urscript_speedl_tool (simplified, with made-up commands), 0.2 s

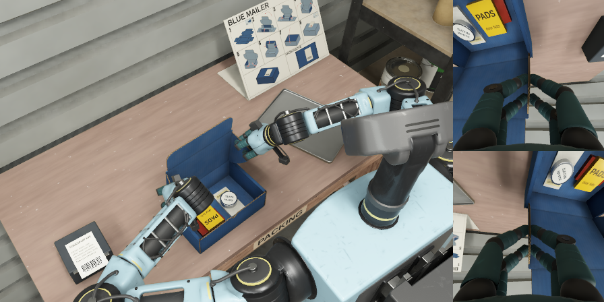R 50 996 830, -50 77 40, -60 2 -80, 0, tips 19 -4 130, 19 8 130, -19 7 130, -19 -5 130. L -138 997 670, -31 77 56, -89 -3 -46, 0, tips 19 7 130, 19 -6 130, -19 -6 131, -19 6 131. Base. Camera 1193, 0 78 63, 100 0 0

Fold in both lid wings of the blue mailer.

right: speedl(in_tool([0.050, 0.033, -0.009, 0.36, -0.37, 0.45]), a=5)
right: rq_move(255)
right: set_thumb([0.000, 0.000, 0.000])
right: set_index([0.000, 0.000, 0.000])
right: set_middle([0.000, 0.000, 0.000])
right: set_ring([0.000, 0.000, 0.000])
left: speedl(in_tool([0.050, -0.035, -0.006, -0.38, -0.38, -0.46]), a=5)
left: rq_move(255)
left: set_thumb([0.000, 0.000, 0.000])
left: set_index([0.000, 0.000, 0.000])
left: set_middle([0.000, 0.000, 0.000])
left: set_ring([0.000, 0.000, 0.000])
set_base([0.000, 0.000, 0.00])
